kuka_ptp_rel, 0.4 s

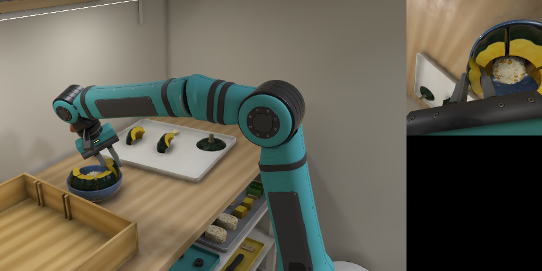R joints -18 10 92 -17 94 44, 684 134 79, -17 -36 -92, 39 83 -40, 25. Base. Camera -240 724 668, 63 -66 -42, -72 -69 1

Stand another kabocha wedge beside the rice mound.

PTP_REL {A1 0.00, A2 0.17, A3 0.78, A4 0.01, A5 -0.92, A6 0.28}
GRIP(23.2)
